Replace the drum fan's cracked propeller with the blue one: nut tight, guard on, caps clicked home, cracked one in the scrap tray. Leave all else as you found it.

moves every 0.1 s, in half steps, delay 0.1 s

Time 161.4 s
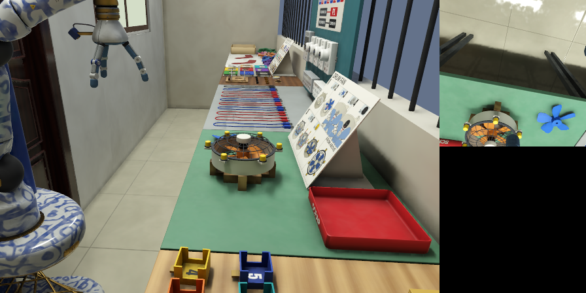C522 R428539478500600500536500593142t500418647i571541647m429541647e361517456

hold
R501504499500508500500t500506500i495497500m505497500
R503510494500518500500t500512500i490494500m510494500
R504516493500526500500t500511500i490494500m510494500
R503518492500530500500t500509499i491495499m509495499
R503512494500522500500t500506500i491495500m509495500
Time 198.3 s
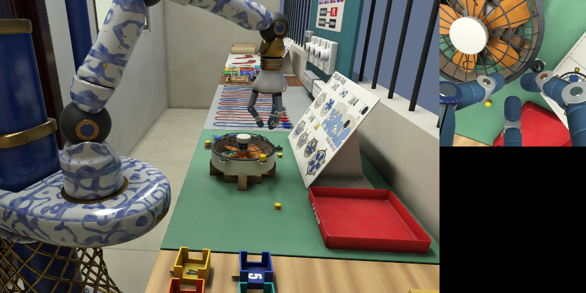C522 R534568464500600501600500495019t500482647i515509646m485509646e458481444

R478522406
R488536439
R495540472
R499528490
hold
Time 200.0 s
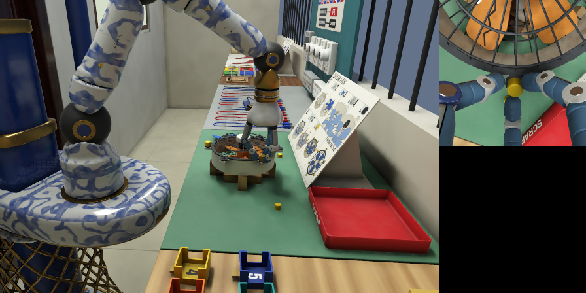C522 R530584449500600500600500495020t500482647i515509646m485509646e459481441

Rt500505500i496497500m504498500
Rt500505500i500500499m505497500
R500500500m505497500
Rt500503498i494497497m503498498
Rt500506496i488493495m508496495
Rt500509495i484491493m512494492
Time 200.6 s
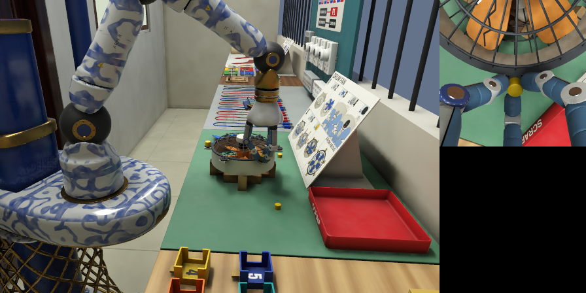C522 R530584449500600500600500495012t500488646i513508647m489506647e459481441

Ri486492493
hold
Ri487492493
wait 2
R500486500
R500472497
R503462486t500510495m512494493
R506470472500502500500t500509495m511495494
R515494449
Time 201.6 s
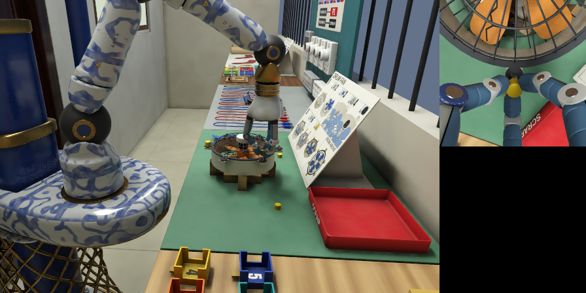C522 R530578447500600500600500495011t500488646i513508647m489506646e457480440

R520518427t500509496e523510492
R523542415
R522556417
R521566418t500511495i485490492m513494493
R519570425t500512494i483489490m514493492
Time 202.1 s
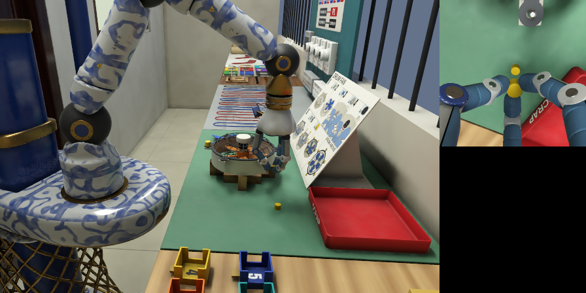C522 R536587428499600500600501494011t500488646i513508647m489506646e467485436

R516576437t500513493i482489489m515493491
R512576455
R507564476
R503546492
R499522499
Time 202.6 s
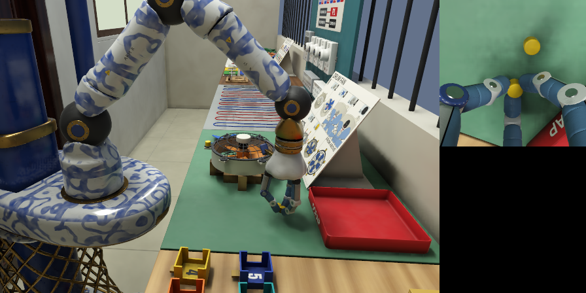C522 R539605416499600500600501494010t500489646i513508647m490506646e478492431

Rt500508496i488491493m510496495
R499500501i487491492m511495494
Ri488491493m510496495
Rt500506497i491493495m508497496
Rt500502499i497498499m503499499
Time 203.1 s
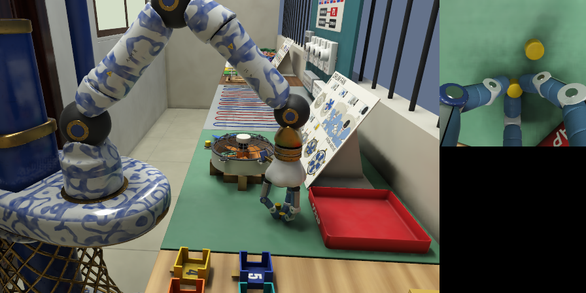C522 R539607416500600500600500494010t500488646i513508647m489506646e478492431

Rt500499500i500501500m499500500
Ri501501500m499501500
Rt500499500i502501500m499501500
Rt500498500i502501500m499502500
Rt500494500i505503500m495503500
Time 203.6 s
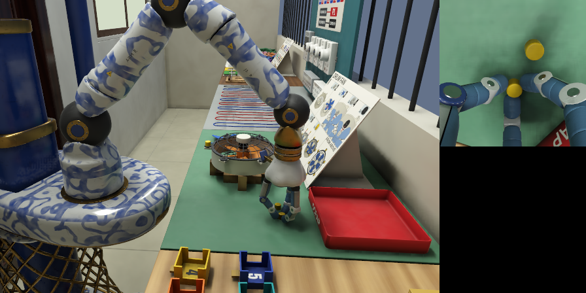C522 R539607416500600500600500494015t500486647i514509647m487507646e478492431

Rt500494500i506503500m495503500
Ri506503500
Rm498502500
R500496500t500499500i503501500m499501500
R500478500i500499500
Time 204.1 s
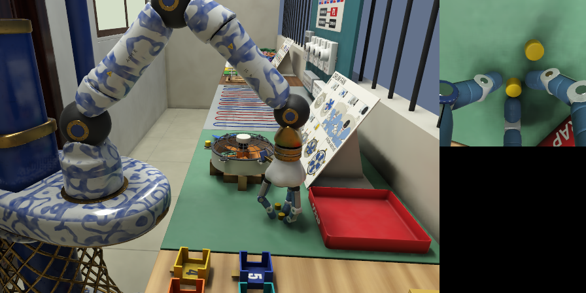C522 R539607416500600500600500494027t500480647i520512647m483510646e478492431

R499454501t500503500i497498500m502499500
R490430510t500503500i495498500
R481418524i495498500
R469420539t500504498i495497498m504497498
R456428552t500500499i498499500m501500500
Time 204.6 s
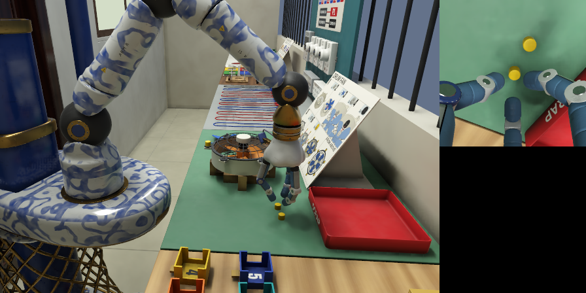C522 R536592419500600500600500494021t500482647i517510647m484509646e466484433

R448436565t500499500
R444444572t500498501m499501501
R441454574
R437460576
R437466579
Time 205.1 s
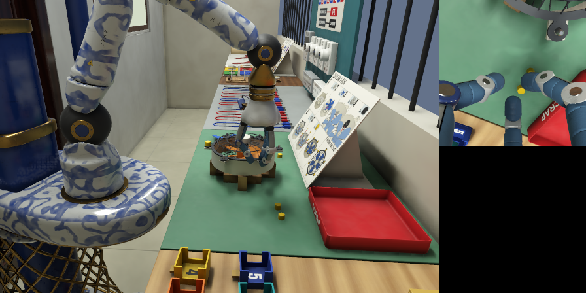C522 R522577437501600500600499494020t500482646i515509647m485509646e447476436

R436470580
R436476580
R436480580
R436486583
R436492583
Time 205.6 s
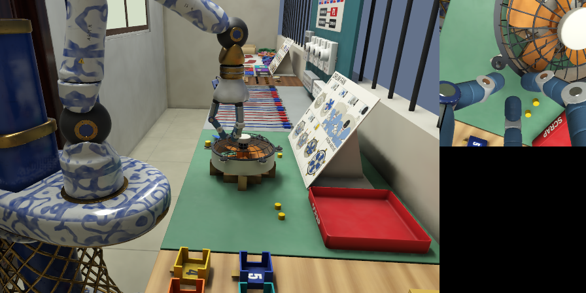C522 R505570458501600500600499494020t500482646i515509647m485509646e433473435

R440504576
R447516566
R466528542
R483534520
R496524507
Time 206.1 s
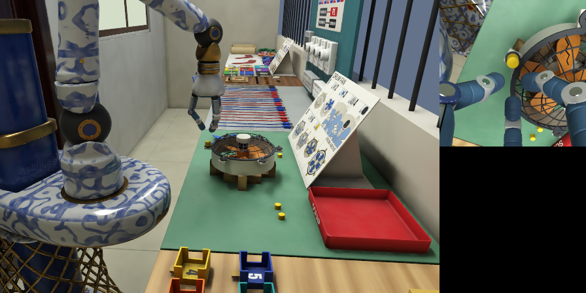C522 R493573474500600499600500494020t500482646i515509647m485509646e431473437

hold
hold
hold
R500520500
R500540503500498500500
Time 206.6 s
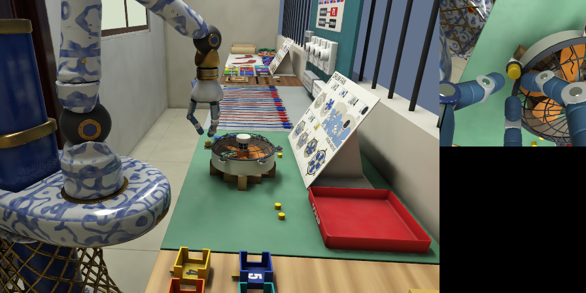C522 R493577474500600500600500494020t500482646i515509647m485509646e432473437

R500542503
R499530501
R499516499
hold
hold
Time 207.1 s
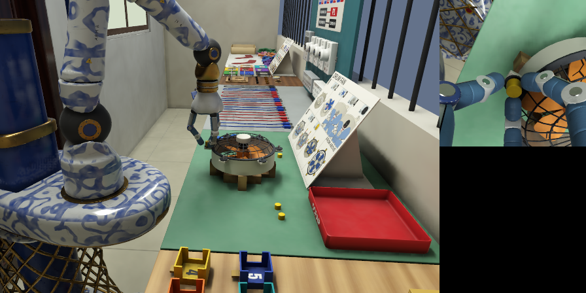C522 R493584475500600500600500495020t500482646i515509647m485509646e436474439

Rt500503500i497498500m502499500
Rt500505500i495497500m504498500
Rm504497500
Rt500505500i499499499m504497500
Rt500501500i497498499m501499500
Rt500505497i491495495m507496496
Rt500508495i486492492m511494493
Ri486492492m511494493
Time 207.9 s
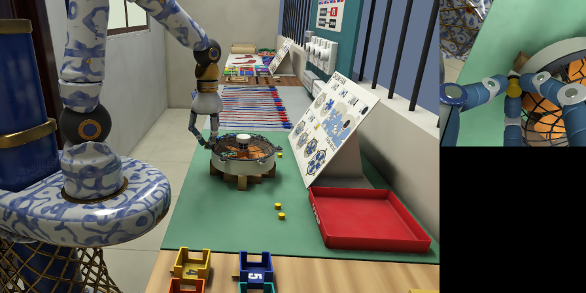C522 R493584475500600500600500495011t500487646i513507647m489507646e436474439

Rt500508496
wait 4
R500496500
hold
hold
hold
R500486500
R499472501
R497460508
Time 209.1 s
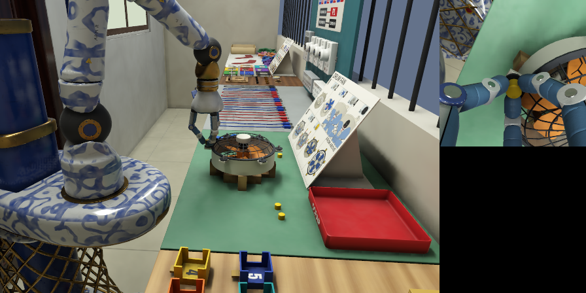C522 R492581475500600500600500495011t500487646i512507647m489506646e435473439

R497460523
R494472551
R492490575m511496495
R489510589
R488524593t500508496i487492493m511496494
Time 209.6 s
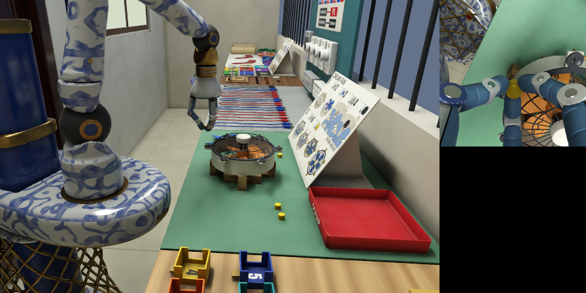C522 R491576489500600499600500495011t500487646i512507647m489507646e437474442

R489540589t500509496i485491492m513494493
R489556581t500511495i484490491m515493492e539522560
R489574566t500511494i483490489m515493491
R492584549
R497588528
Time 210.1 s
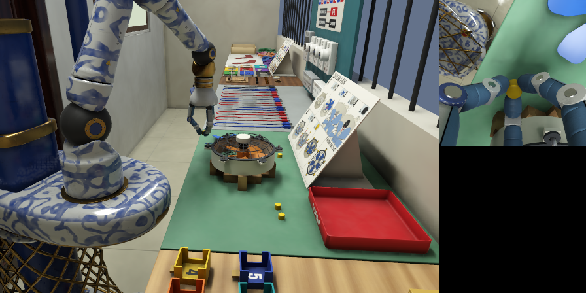C522 R488592509500600499600500494010t500488646i512507647m489506645e448481458

R500584514
R500566503
R501544499
R500522497
Rt500509496i486491492m513495494
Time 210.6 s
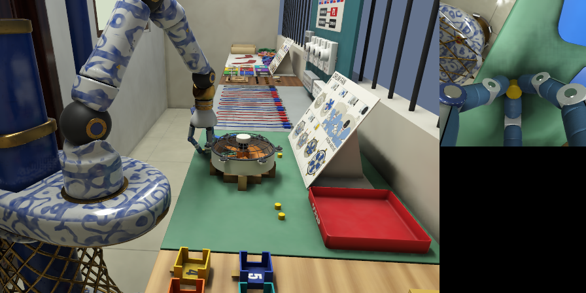C522 R488607511500600500600500494010t500488646i512507646m489506645e454486465

Rt500507497i488493494m510497495
hold
hold
hold
hold
R500502500
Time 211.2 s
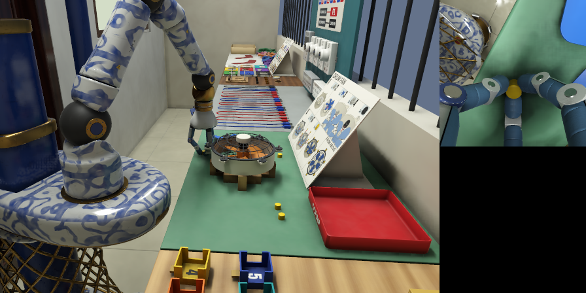C522 R488607511500600500600500495011t500487646i512507647m489507646e454486465

hold
Rt500509496i487492493m511495494
Rt500510495i485491492m513494493
Rt500511495i484490491m515494492
Rt500506497i492495496m508497496
Rt500499500i500500501m500501500
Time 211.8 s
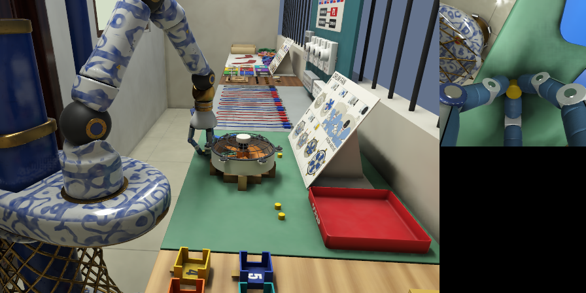C522 R488607511500600500600500495010t500487646i512507647m489507646e454486465

Ri501501500m499501500
Rt500498500i502501500m499501500
Rt500498500i503501500m499501500
Rt500497500i503502501m498501500
Rt500494500i506504500m495503500
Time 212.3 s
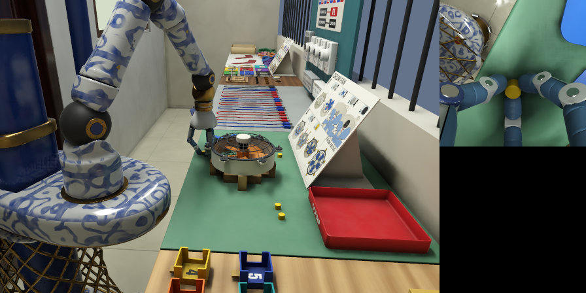C522 R488607511500600500600500495015t500484646i513508646m487508646e454486465

Rt500493500i507504500m494503500
Rt500494500i507504500m496502500
Rt500495501i505503501m497501501
R500488500t500498501i502501501
R501464499t500504499i495497498m504497498
